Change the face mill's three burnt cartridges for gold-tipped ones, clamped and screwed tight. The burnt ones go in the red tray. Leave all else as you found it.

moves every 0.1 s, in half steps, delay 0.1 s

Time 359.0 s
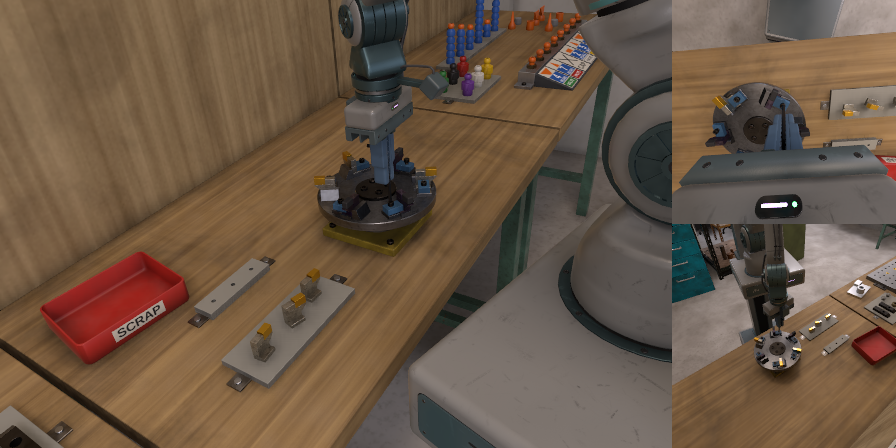C533 R508597427500600500437500423004e529468379

R508500503502624498500
R508500501502624500500
R508500499502624500500e464510475
R508500497502624498500
R506500497502624498500
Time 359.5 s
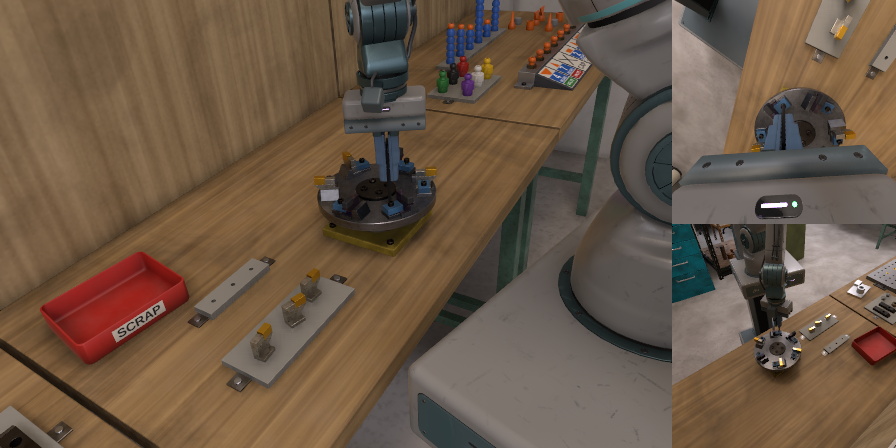C533 R509597427500600500402499522004e521470373

R506500497502624498500
R506500495502624500500
R505500492502622500500
R503500492502622498500
R500500494502624498500
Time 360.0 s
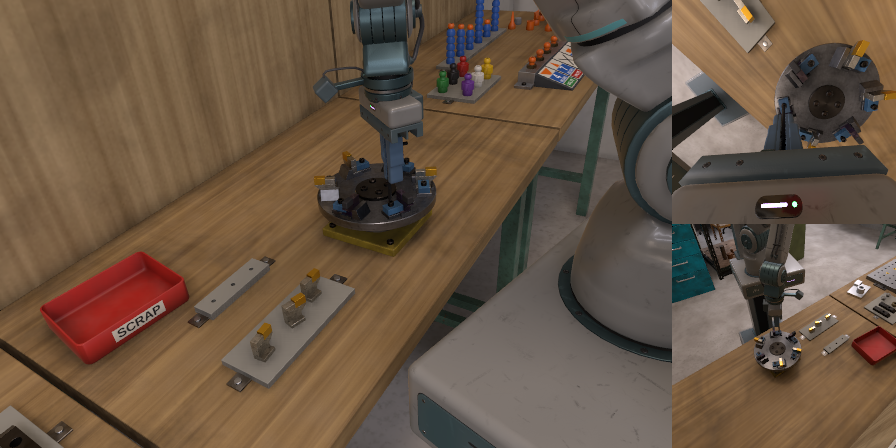C533 R511597426500600500476500597004e511474366

R498500496502616498500
R498500496502576500500
hold
hold
R502500502500500500500
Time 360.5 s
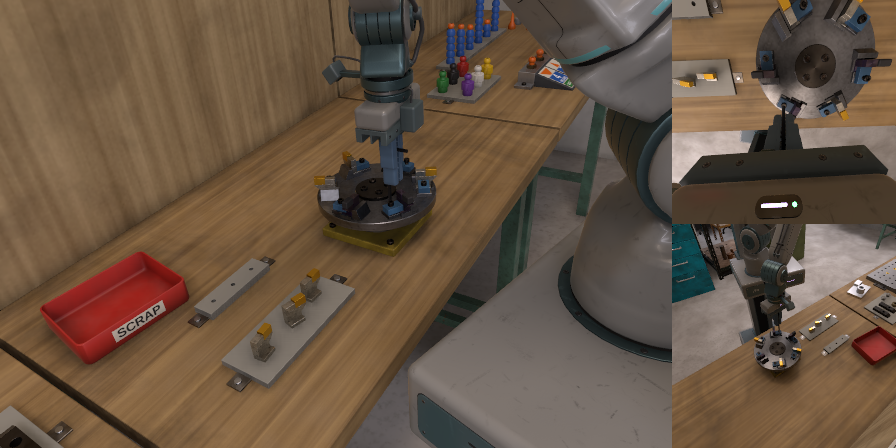C533 R510597424500600500550500586004e503479361

hold
R500500500
R500502500
R500508500
R500514500
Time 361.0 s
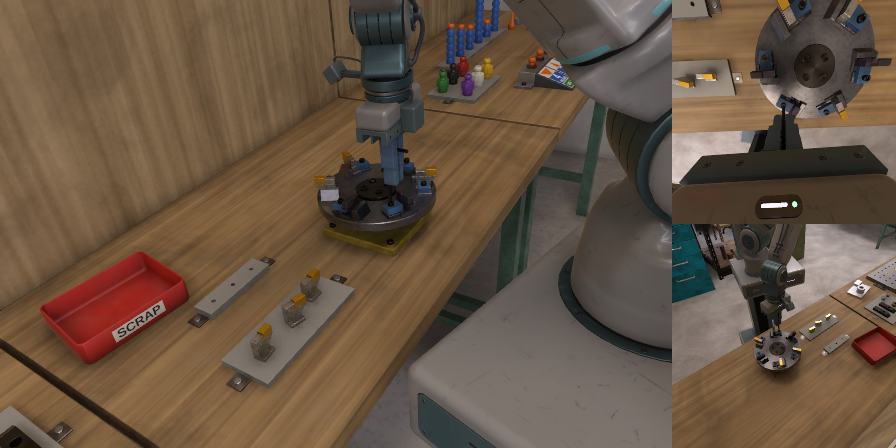C533 R510598425500600500551500586004e503479361

hold
hold
hold
R502502504500452500500e511494511
R501500506498402500500
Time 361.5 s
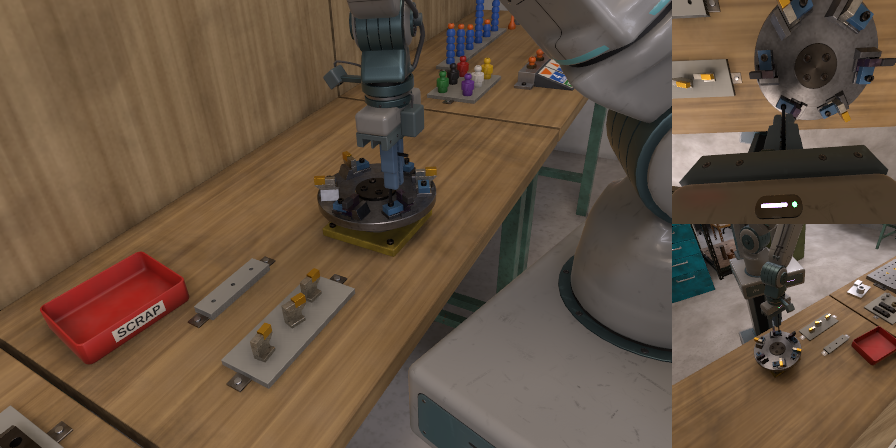C533 R510599425500600500549500587004e503480362

R501500508498376502500
R500500506498374502500
R498502506498376502500
R496502506496376500500
R494502503496376500500
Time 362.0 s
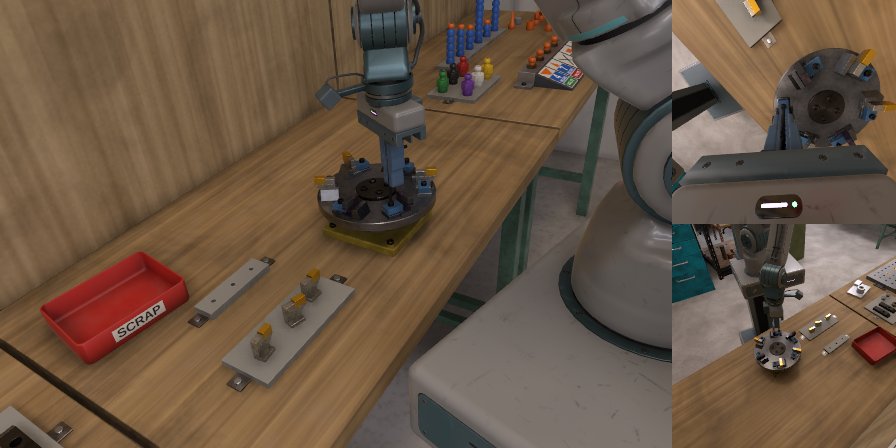C533 R511599427500600501446499584004e512474369

R492502501496376502500e532488525
R492502499498376502500e532490523
R492502497496376502500e534490525
R492502495496376502500e534492525
R492502495496376502500
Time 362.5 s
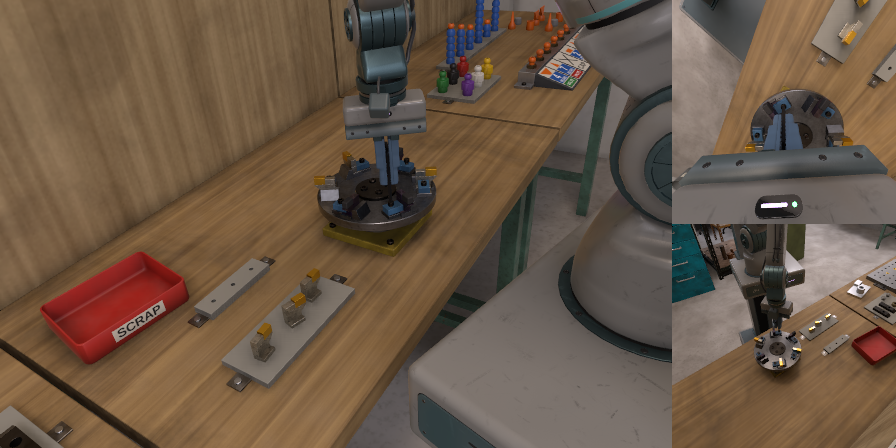C533 R509599428500600501401500490004e521471375

R493502493496376502500
R493502491496376502500
R495502492496376502500
R495502490496376502500
R497502490496376502500
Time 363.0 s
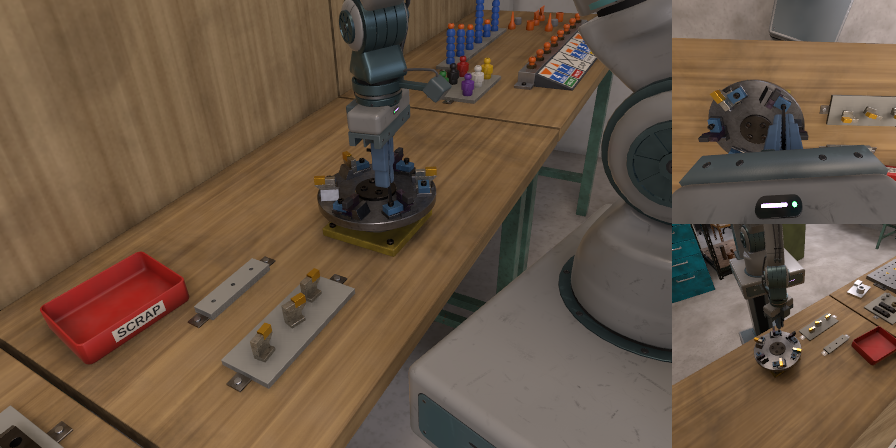C533 R508599426500600501465501406004e530469381

R499502490498376502500
R499502490498376502500e529498516
R501502490498376502500e527498516
R501500492498376502500
R500500494498376504500
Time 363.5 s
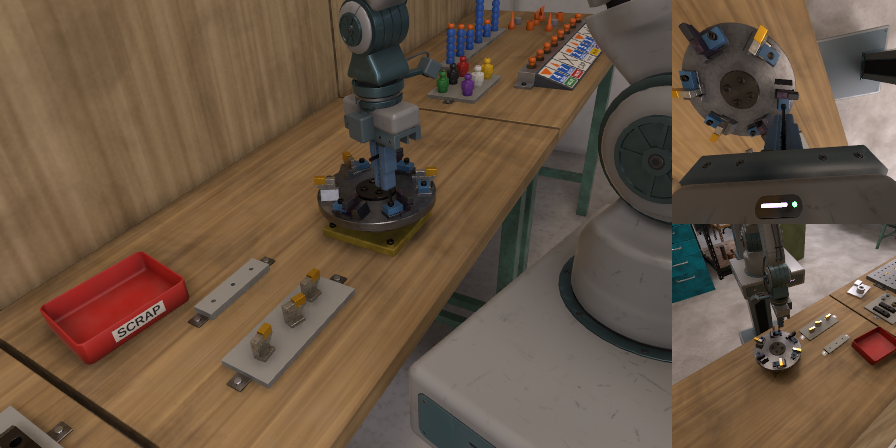C533 R508599425501600501568500426004e537468385

R502500494496376504500
R500500496498384504500
R498492498498424504500
R496484498500478502500
R492486499500544502500
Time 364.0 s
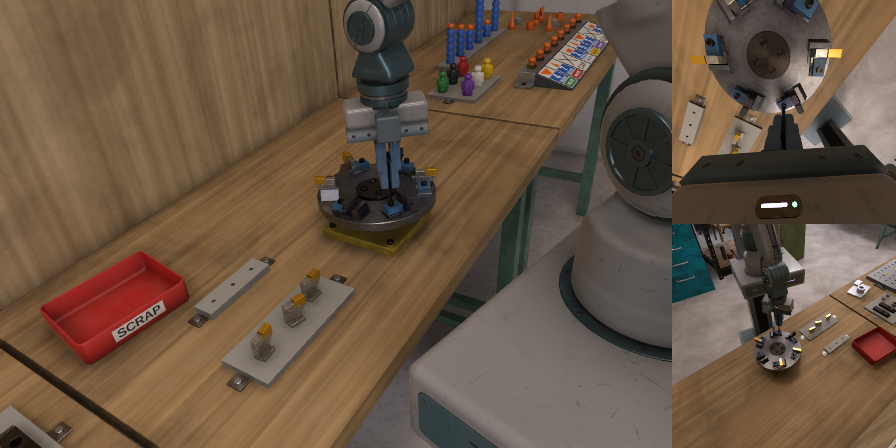C533 R510598424501600500600499505004e546468390

R494496500500594500500
R496500504500620498500
R496500506500624498500
R496500506502624498500
R498500506502624498500
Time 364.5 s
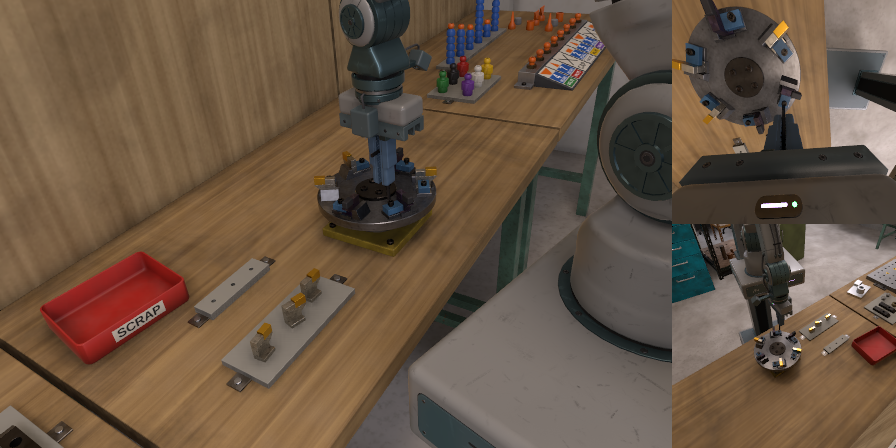C533 R508596424499600500568500427004e541467386

R499500508500624498500e462502479
R501500508500624498500e463504481
R501502508500624498500
R503502506502624498500
R505500506502622498500
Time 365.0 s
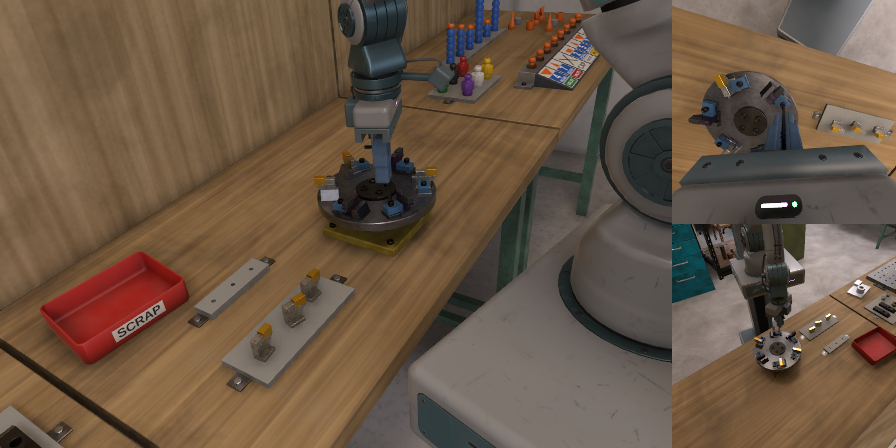C533 R507597426500600500465500406004e533468381

R506500504502622498500
R508500505500624498500
R508500503500624498500
R508500501502624498500
R508500499502624498500
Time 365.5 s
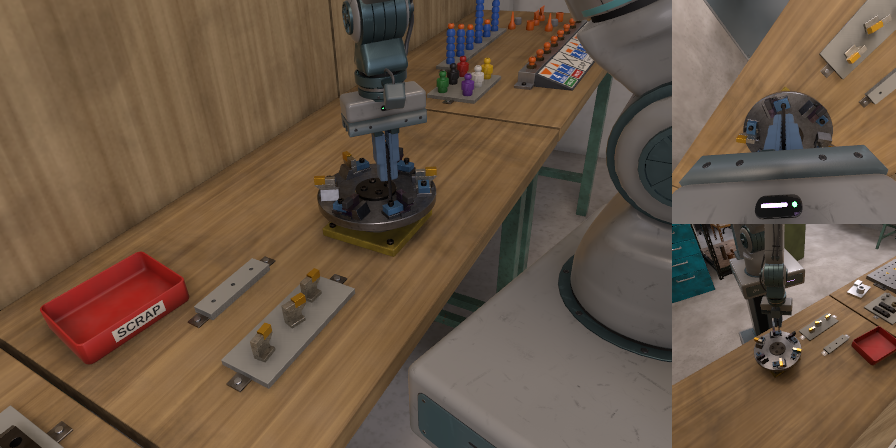C533 R509597427500600500401500489004e525469376

R508498497502624498500
R506498497502624498500
R506500497502624498500
R504500494504624498500e458518470
R504500494504624498500
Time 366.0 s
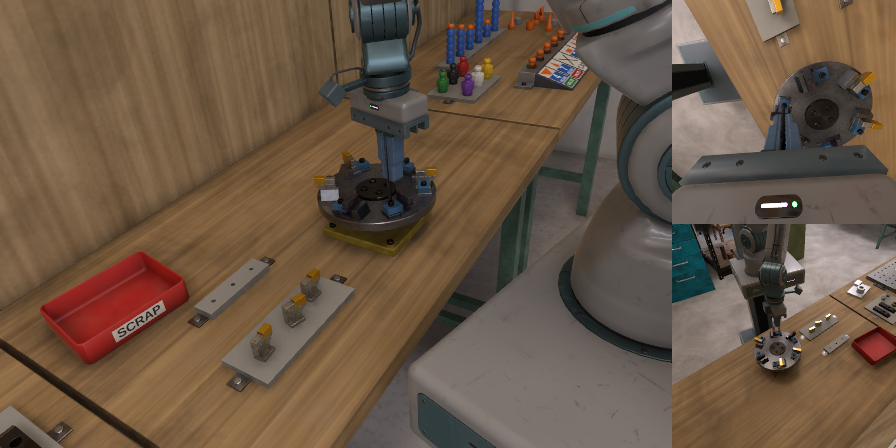C533 R510597426500600500445500584004e517472370

R503500492504624500500
R500500494502624500500
R499500494502616500500
R498500496502574498500
hold
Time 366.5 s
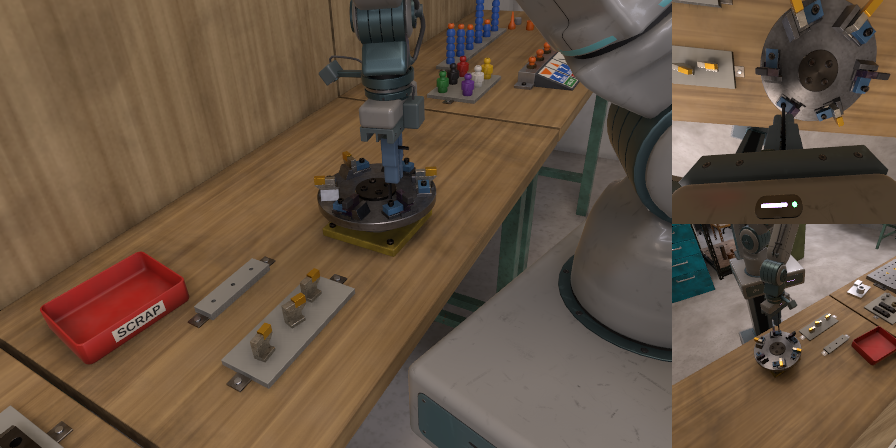C533 R510597425500600500546500589004e506477362

R502500500500504500500
hold
hold
R498502500
hold
R500508500
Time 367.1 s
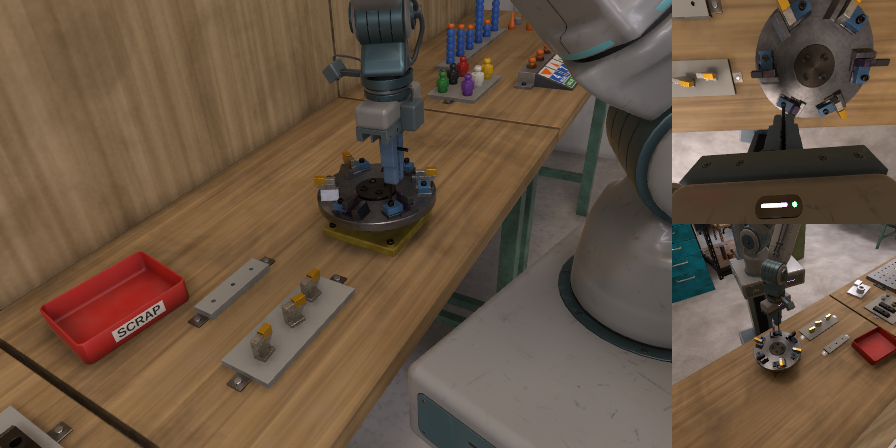C533 R510597424500600500550500587004e505478361

R500512500
R500510500500502500500
hold
hold
hold
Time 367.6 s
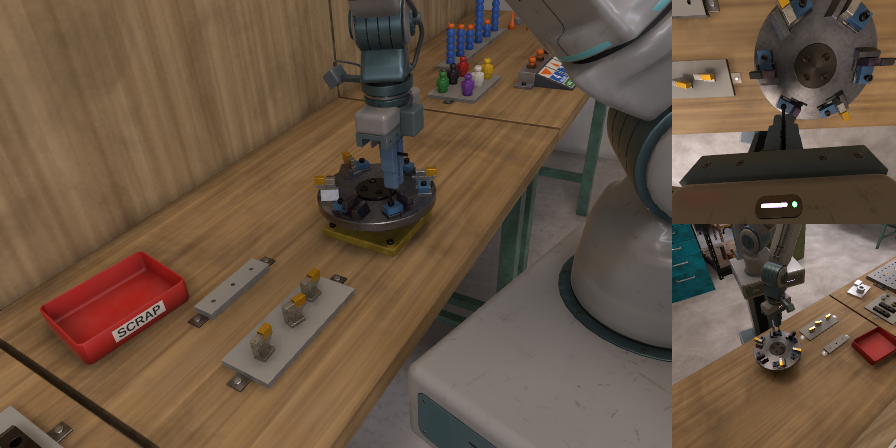C533 R510599424500600500551500586004e504479362

R500500502498450502500
R501500506498400502500e534480525
R500500506496376502500
R498500506498376502500
R496500506498376502500
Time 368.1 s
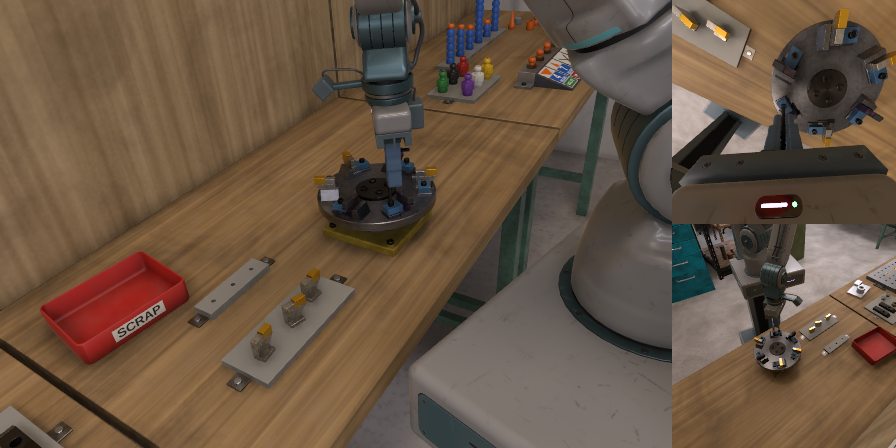C533 R511599426501600500487500599004e509476366

R496500504496376502500
R494500503496376502500
R492500501496376502500
R492500499496376504500
R490500497496376502500e532490523
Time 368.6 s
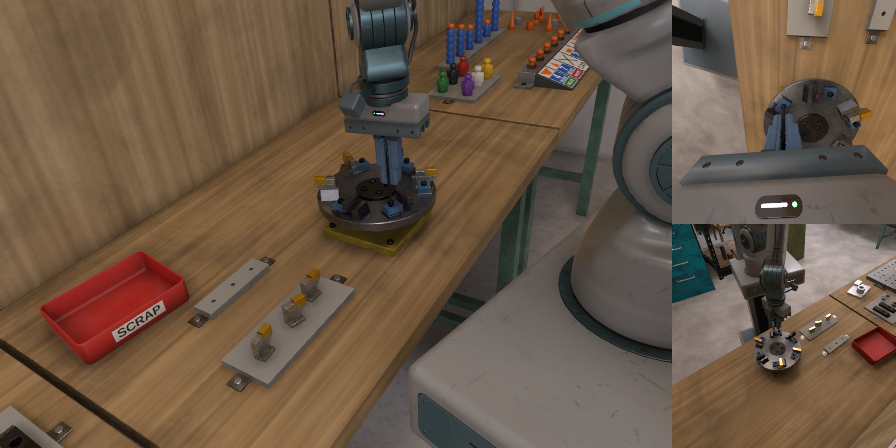C533 R510599427501600501406500533004e519471373

R490500495496376502500e528492520
R491500493496376502500e530494521
R493500491496376502500e534494523
R493500491496376502500e534494523
R495500490496376502500e532494523
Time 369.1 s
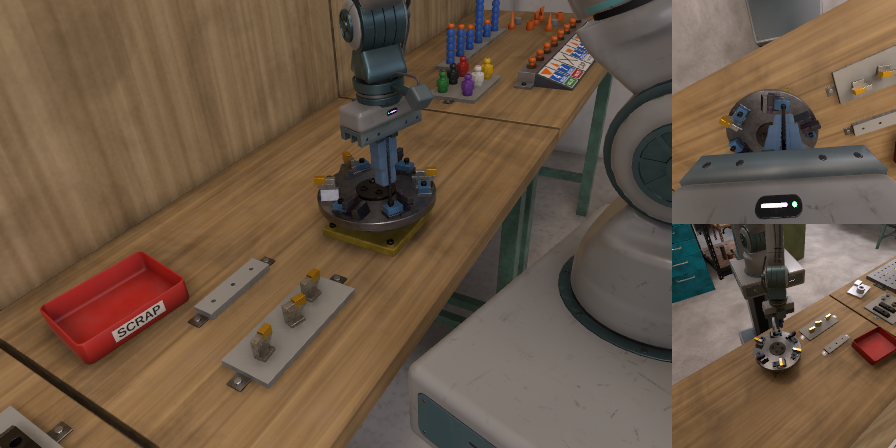C533 R508598427500600502428501431004e527469379

R495500490496376502500e532496521
R497500490496376502500
R497500490496376502500
R499500490496376502500
R499500490498376504500
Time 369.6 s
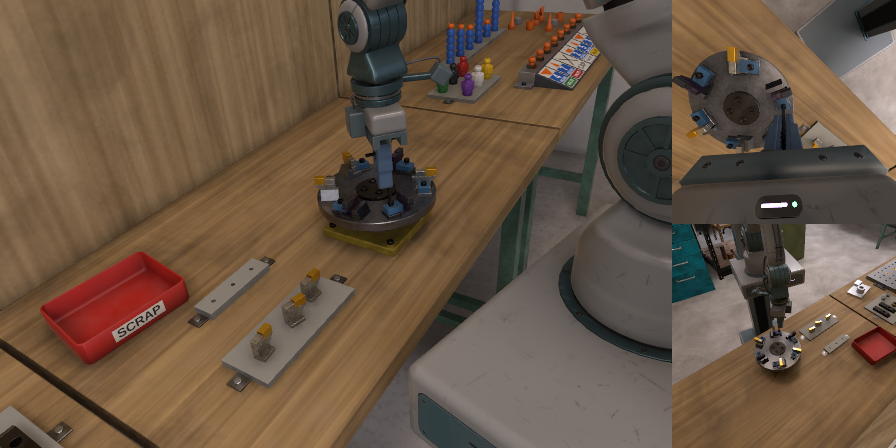C533 R508598425501600501529500404004e535468384

R501500490498376504500
R501500492498374504500
R500500494498374502500e532502521
R500498496498384504500
R498490498498424504500
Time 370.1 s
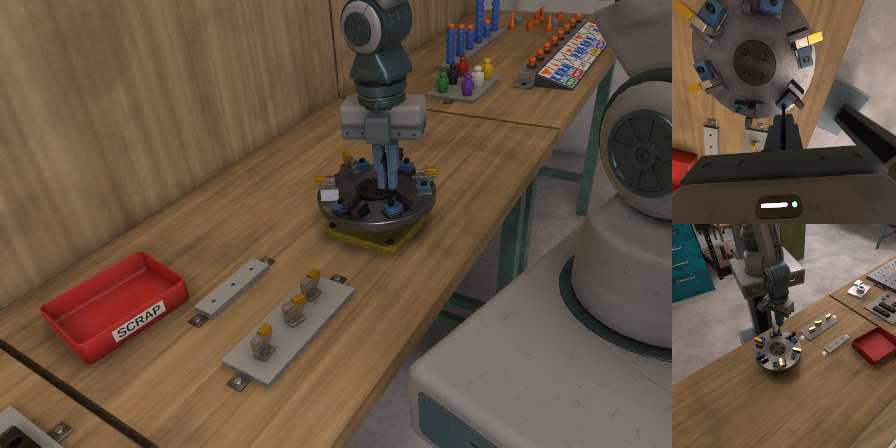C533 R509598424501600501599499483004e544468388

R494484498498478504500
R492486499500544502500
R496496502500594500500
R496500504500620498500
R496500504500624498500
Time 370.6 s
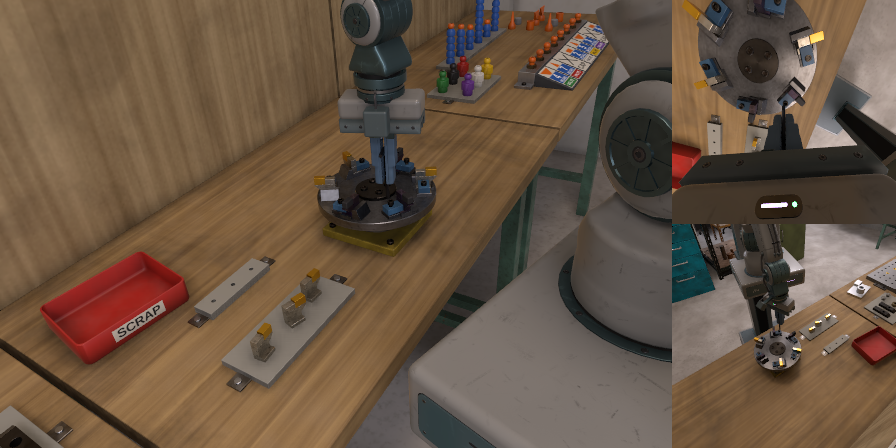C533 R508596424499600500593501463004e545467388

R496500506502624496500
R498500506502624496500
R498500506500624498500
R501500508500624500500
R503500508502622498500
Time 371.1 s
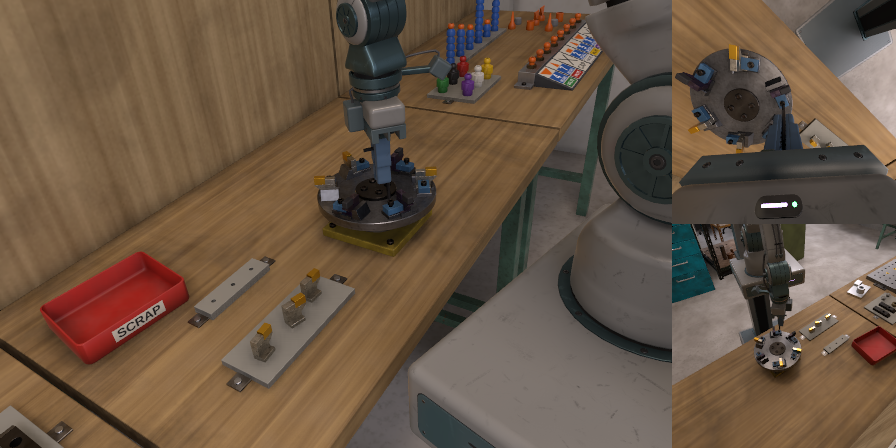C533 R507596425500600500508500400004e537467383

R503500506502624498500e464504479
R504500504502624498500
R505500506502624498500
R508502505500624498500
R508500503500624498500
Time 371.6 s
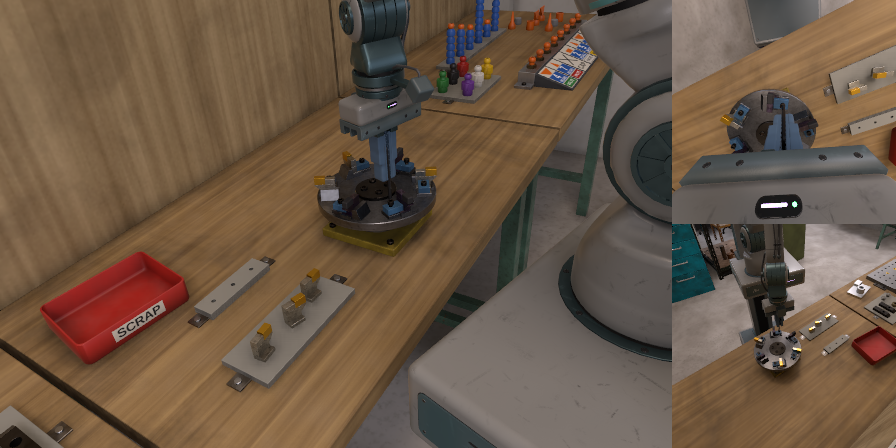C533 R508596427500600500415500448004e529468378

R508500501502624498500
R508500501502622498500
R508500499502622498500
R508500497502624498500
R506500495504624498500
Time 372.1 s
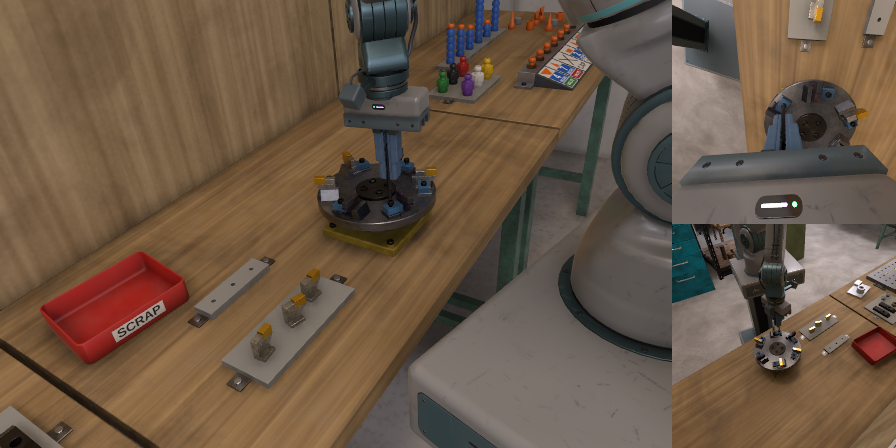C533 R510596427500600500415500552004e521470373

R505500492504624498500
R502500494502624500500
R502500494502624500500
R500500494502624498500e455524466
R499500494502616498500
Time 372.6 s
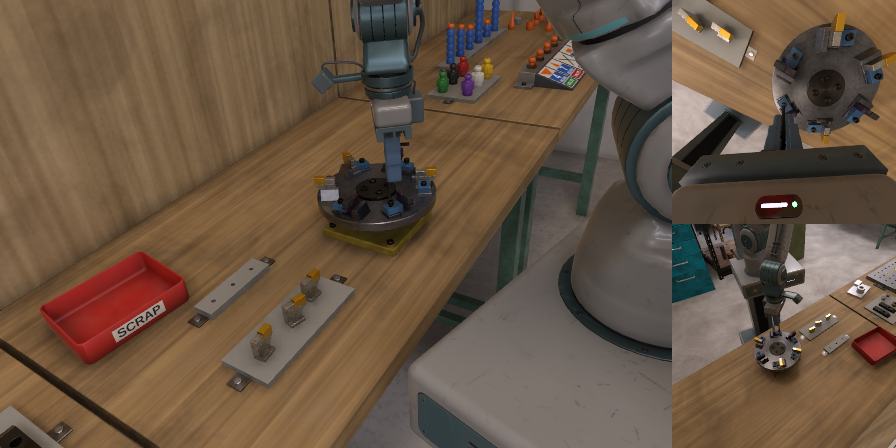C533 R511596425500600500508500600004e512473367

R498500496502574500500
R500498500502530500500
R502500500
hold
hold
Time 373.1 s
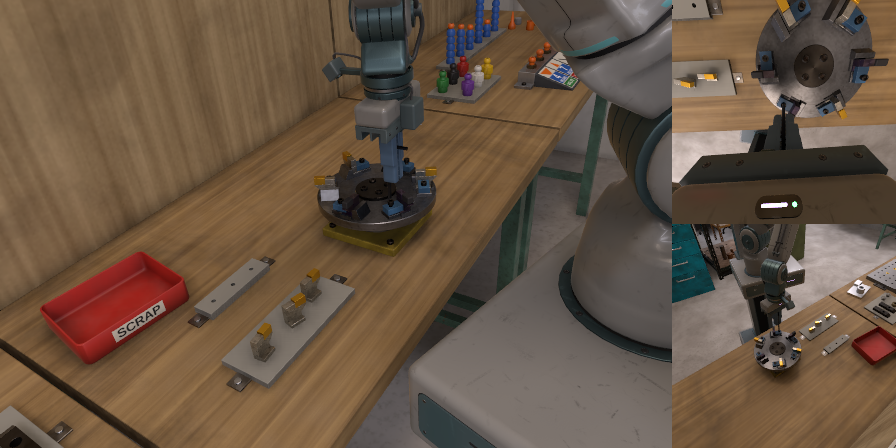C533 R510596424500600501551500586004e506477362

hold
hold
R502502500
R502508500
R502514500
hold
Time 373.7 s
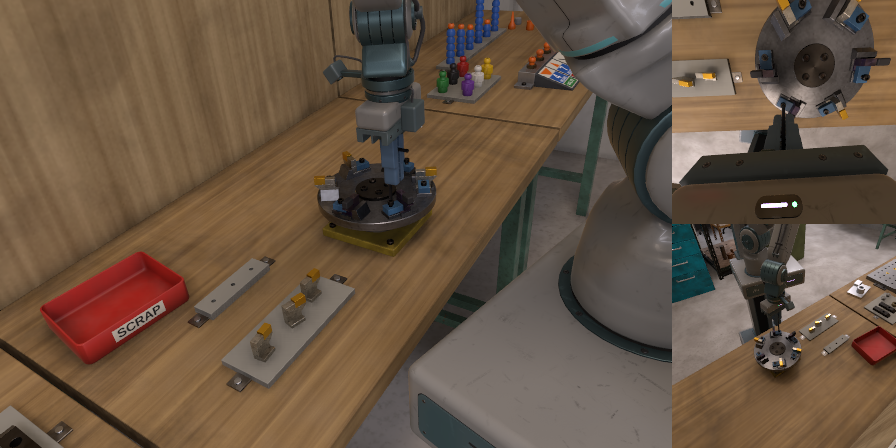C533 R511598424500600500550500586004e506477362

hold
R500500500
hold
R500500500500492500500
R502498502498452500500
R502498504498406500500
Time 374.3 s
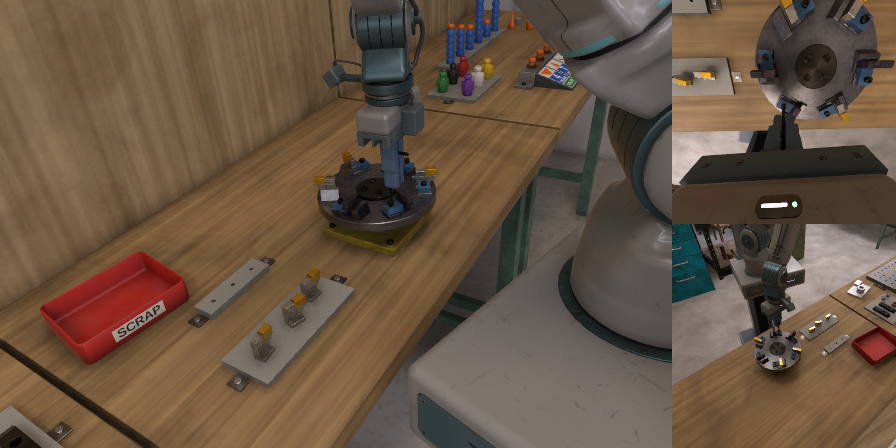C533 R511599424500600501546499589004e506477363

R501498506496380502500
R500498506496376502500e540480529
R498498506496376502500
R496498504496376502500
R494498501496376502500
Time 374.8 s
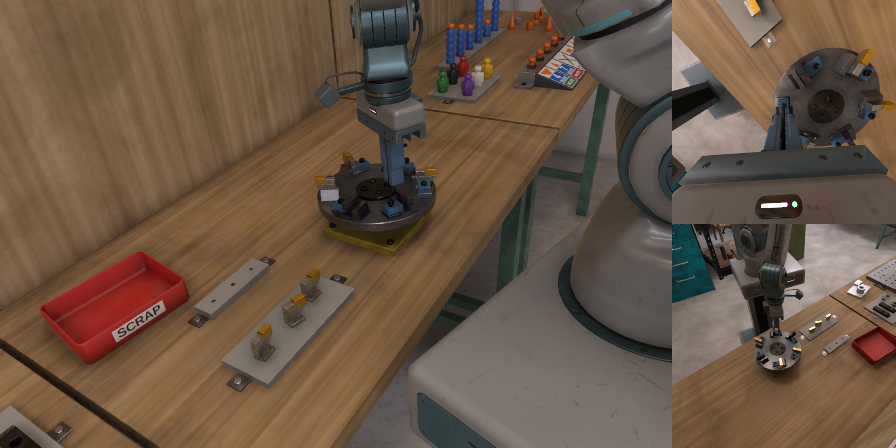C533 R511598427500600501446500584004e515473370

R492498499496374502500
R492500497496374502500
R492500495496376502500
R492500495496376502500
R493500493496376502500e528496520
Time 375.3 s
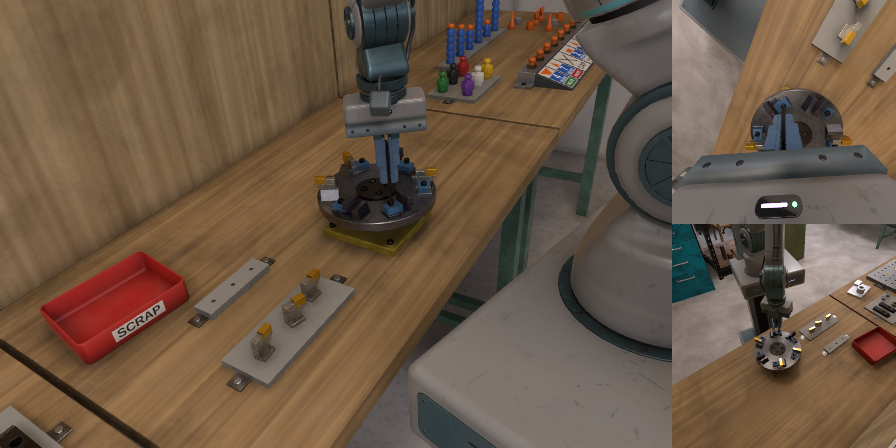C533 R509598428500600502401500489004e524470376

R493500491494376500500
R495500490496376500500
R495500490496376502500
R497500488496376502500
R499500488496374500500
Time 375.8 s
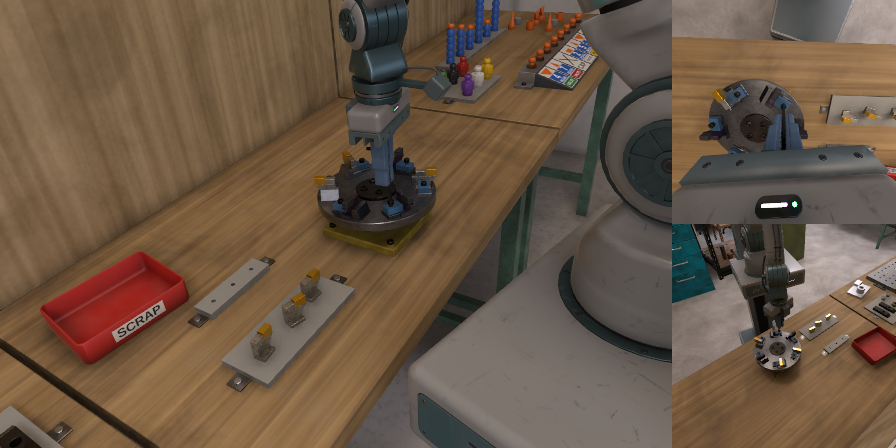C533 R508598426500600501465501406004e532468381

R499498488496374500500
R501498490496376502500
R501500490496376502500
R503500492498376502500e531500517
R503500492498384502500e527500514
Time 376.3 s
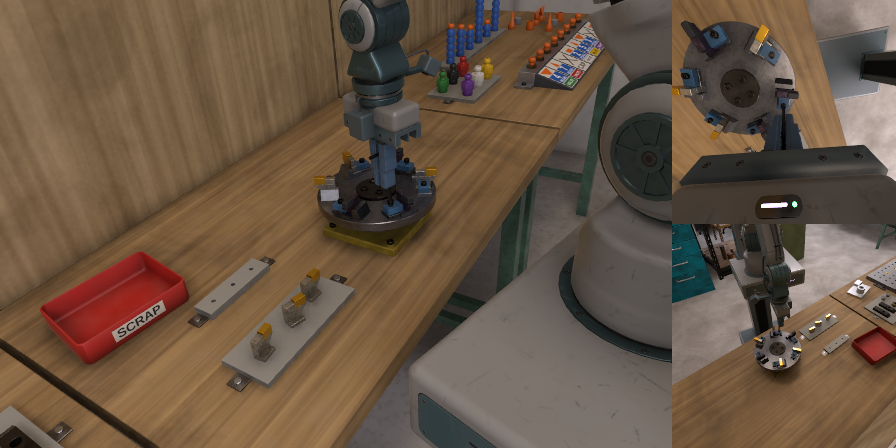C533 R508598424501600501569500427004e540468386

R500500496498424502500
R498500498
hold
hold
R500492498500506502500
R500482500500516502500
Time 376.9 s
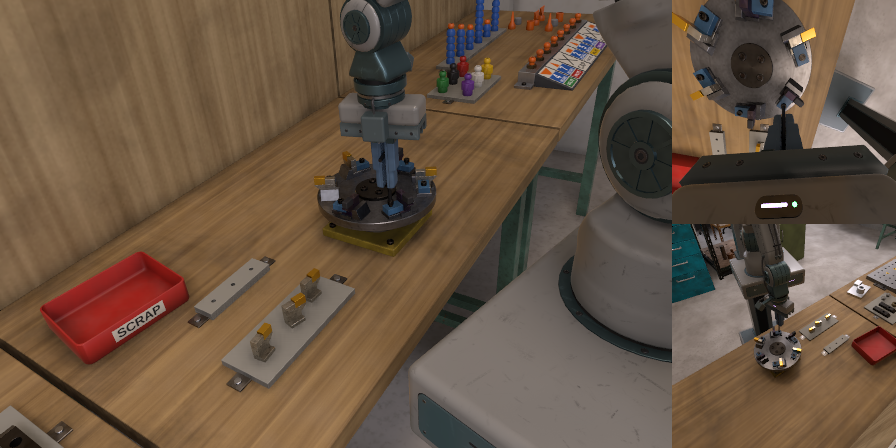C533 R509598424501600501593499464004e544468388

R500472502500534502500
R496468504500552500500
R492476503500574498500
R488486505500592498500
R488496505500602498500
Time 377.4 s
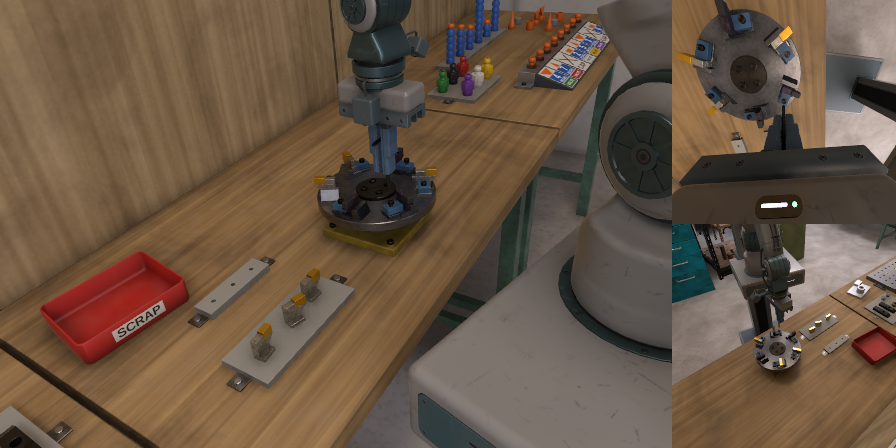C533 R508592424500600500575501434004e544465383

R488498505500604498500
R488500505500604498500
R488500505502604498500
R490500505502604498500
R488500503502604500500
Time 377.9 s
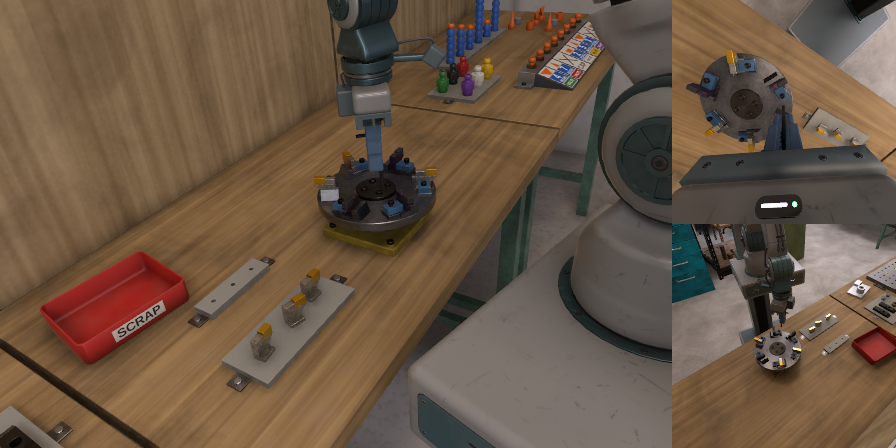C533 R505591425500600500493500400004e537466380

R488500503502604500500
R488500505500604498500
R488500505500602498500
R488500505502602498500
R488500505502604500500
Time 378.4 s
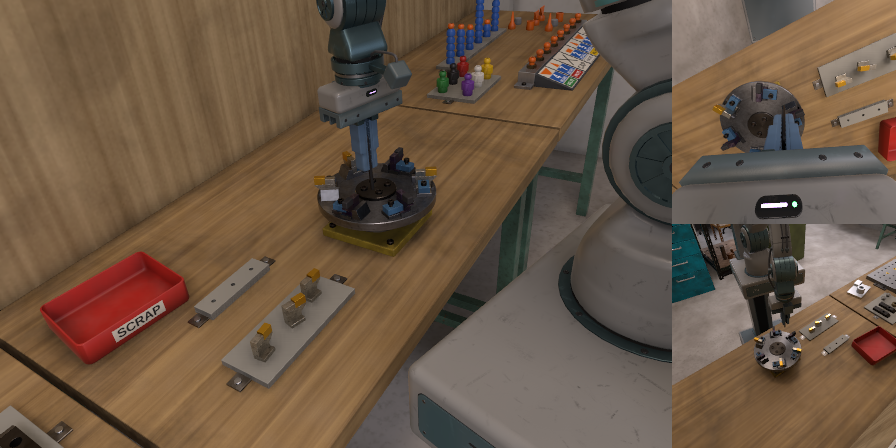C533 R501591426500600500416500446004e530467377

R488500505502604500500
R488500505502604498500
R488500505502604498500
R488500505502604500500
R488500505502604500500
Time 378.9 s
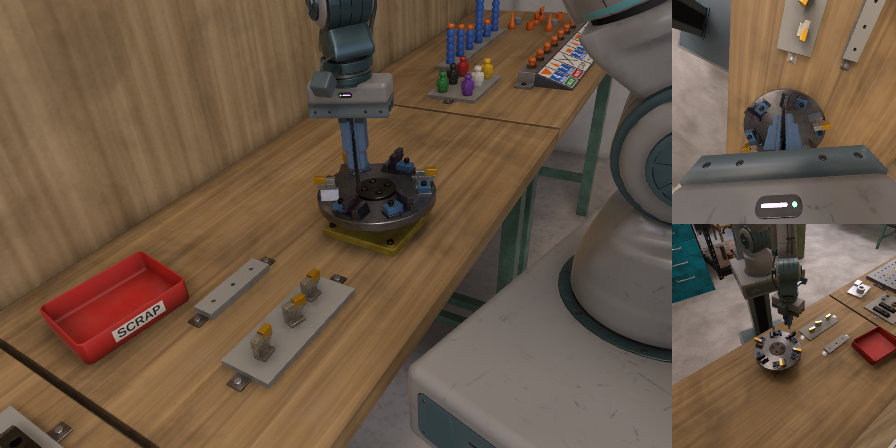C533 R498591428500600500406500535004e522469372

R488500505502604500500
R488500503502604498500
R488500505502604500500
R488500505502604500500
R488500505502604500500
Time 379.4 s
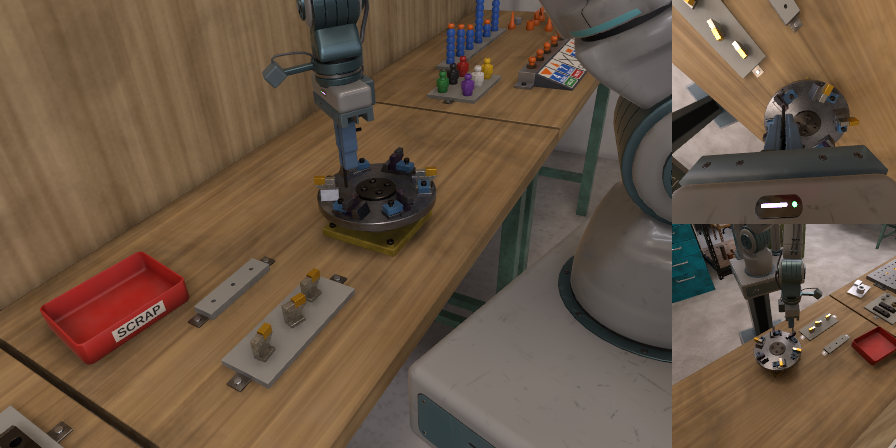C533 R494591429500600500472500596004e513473367

R488500505502600498500e456526472
R490500503502586498500e460526477
R492502503502566500500
R498502502500538500500
hold
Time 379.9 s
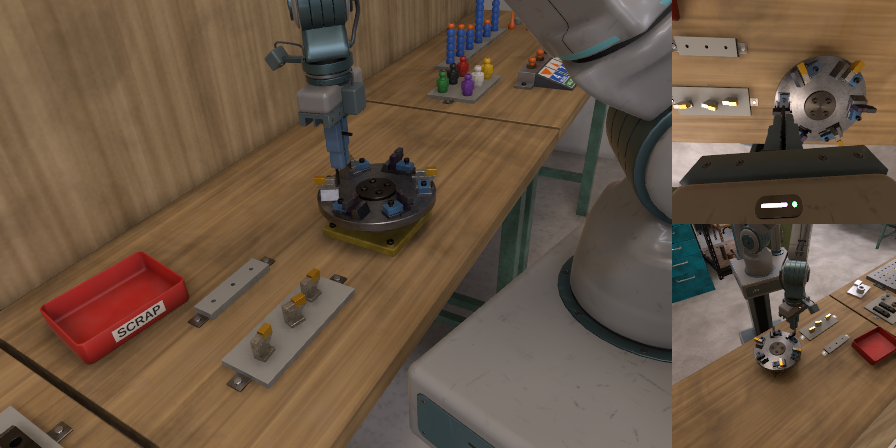C533 R491591429500600501549500587004e504479362

R500500500
hold
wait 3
R502512500
R502524500
R502530500
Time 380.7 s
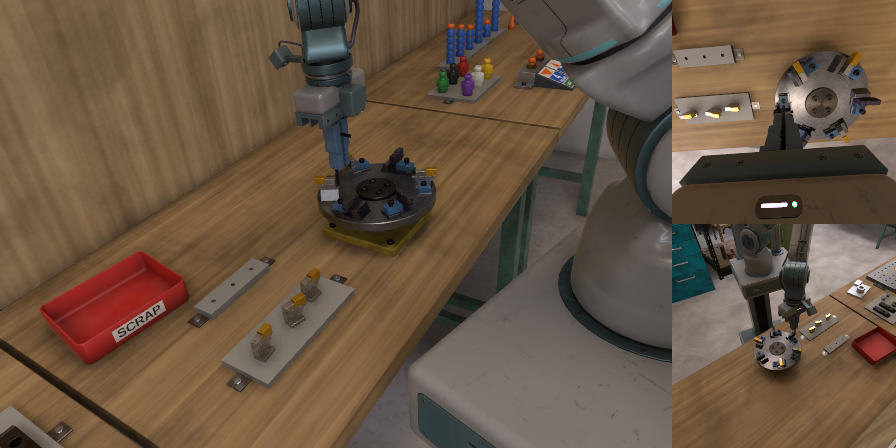C533 R491592430500600500554500584004e503480362

R502526498500502500500
R502516498
hold
R500500500
R500500500
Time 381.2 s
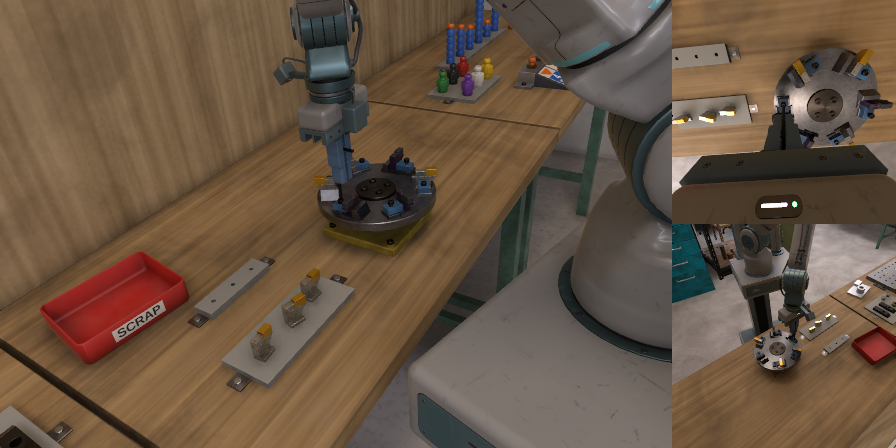C533 R491598429500600500555500584004e501482364

hold
R500502500
R500504500
R498510500
R500514500
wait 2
